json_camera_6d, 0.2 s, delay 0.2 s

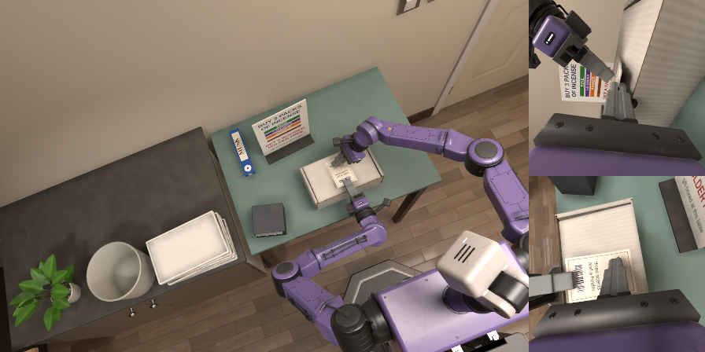R 266 -47 1441, -40 49 78, -36 -86 36, 0. L 303 27 1418, -32 -79 52, 22 47 86, 0. Base. Camera 1488, -16 -32 -93
{"right": {"position": [0.266, -0.047, 1.441], "rotation": [-0.844, 0.133, -0.520, -0.356, -0.864, 0.357], "gripper": 0.000}, "left": {"position": [0.303, 0.027, 1.418], "rotation": [0.921, -0.390, -0.021, 0.217, 0.468, 0.857], "gripper": 0.000}, "base": [0.000, 0.000, 0.000]}

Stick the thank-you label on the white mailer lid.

{"right": {"position": [0.268, -0.044, 1.449], "rotation": [-0.845, 0.133, -0.519, -0.355, -0.864, 0.357], "gripper": 0.000}, "left": {"position": [0.303, 0.027, 1.416], "rotation": [0.921, -0.389, -0.021, 0.217, 0.468, 0.856], "gripper": 0.012}, "base": [0.000, 0.000, 0.000]}
